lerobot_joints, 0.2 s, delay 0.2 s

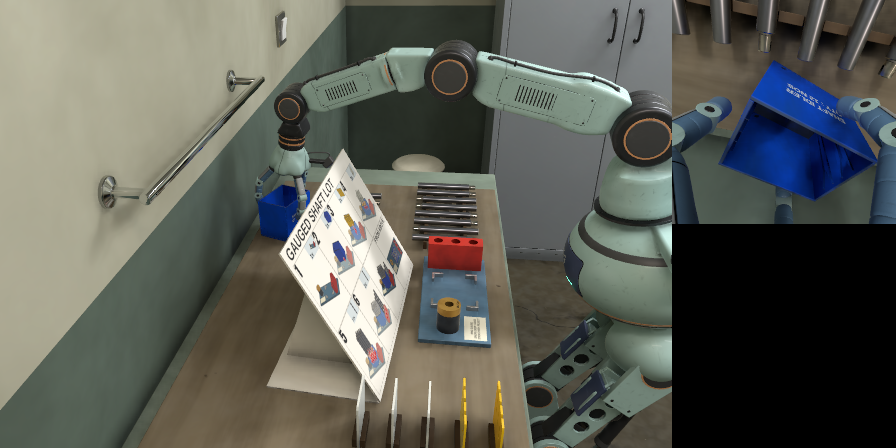R joints 7 62 41 -2 61 -77, 709 -94 84, 15 -6 -99, 33 94 0, 106, tips 0 -61 146, 53 30 147, -53 30 147. Torso joints 280. Base. Camera 351 1222 750, 16 -87 -47, -99 -16 -3
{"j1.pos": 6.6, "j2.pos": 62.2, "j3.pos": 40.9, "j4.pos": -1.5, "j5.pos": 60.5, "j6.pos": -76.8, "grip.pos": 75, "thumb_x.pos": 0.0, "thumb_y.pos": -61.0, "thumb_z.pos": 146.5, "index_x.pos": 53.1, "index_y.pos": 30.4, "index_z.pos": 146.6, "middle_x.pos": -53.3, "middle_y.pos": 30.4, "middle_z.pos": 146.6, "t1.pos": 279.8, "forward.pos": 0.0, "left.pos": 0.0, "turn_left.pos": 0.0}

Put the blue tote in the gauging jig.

{"j1.pos": 6.6, "j2.pos": 62.2, "j3.pos": 41.0, "j4.pos": -1.5, "j5.pos": 60.5, "j6.pos": -76.8, "grip.pos": 65, "thumb_x.pos": 0.0, "thumb_y.pos": -57.3, "thumb_z.pos": 146.4, "index_x.pos": 45.4, "index_y.pos": 25.7, "index_z.pos": 146.5, "middle_x.pos": -45.6, "middle_y.pos": 26.1, "middle_z.pos": 146.6, "t1.pos": 279.8, "forward.pos": -0.2, "left.pos": 0.2, "turn_left.pos": 0.0}
